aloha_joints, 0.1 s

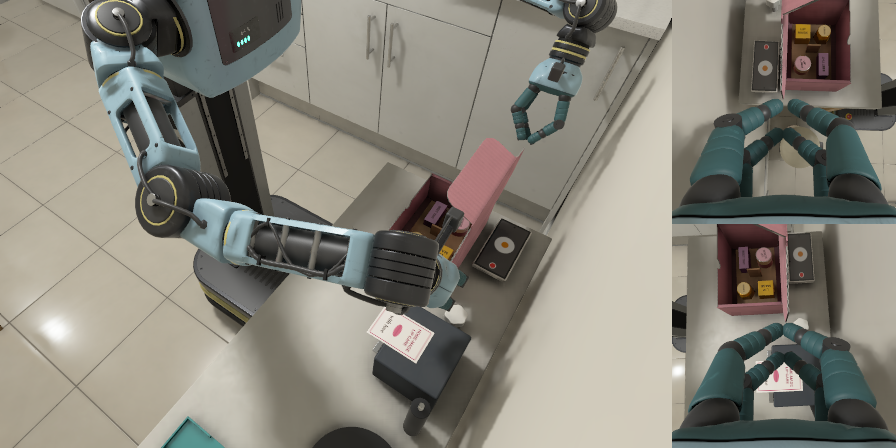R joints 63 31 -40 58 83 -94 20, 605 -205 179, 3 54 -84, 100 -5 0, 0, tips 19 -7 130, 19 6 130, -19 6 130, -19 -7 130. L joints 79 34 -73 56 -73 81 -160, 610 170 179, 1 -55 -84, -100 -2 0, 4, tips 19 11 130, 19 -9 130, -19 -7 130, -19 6 131. Torso joints 667. Base. Camera 686 -554 755, -36 49 -80, 82 57 -2
[1.371, 0.599, -1.277, 0.978, -1.268, 1.416, -2.801, 0.03, 0.019, 0.011, 0.130, 0.019, -0.009, 0.130, -0.019, -0.007, 0.130, -0.019, 0.006, 0.131, 1.107, 0.547, -0.700, 1.018, 1.451, -1.645, 0.346, 0.00, 0.019, -0.007, 0.130, 0.019, 0.006, 0.130, -0.019, 0.006, 0.130, -0.019, -0.007, 0.130, 0.667, 0.000, 0.000, 0.000]

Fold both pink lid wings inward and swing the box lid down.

[1.372, 0.598, -1.276, 0.977, -1.268, 1.416, -2.801, 0.16, 0.019, 0.021, 0.133, 0.019, -0.015, 0.132, -0.019, -0.003, 0.129, -0.019, 0.002, 0.130, 1.107, 0.547, -0.700, 1.018, 1.451, -1.645, 0.346, 0.00, 0.019, -0.005, 0.130, 0.019, 0.003, 0.129, -0.019, 0.003, 0.129, -0.019, -0.003, 0.129, 0.667, 0.000, 0.000, 0.000]
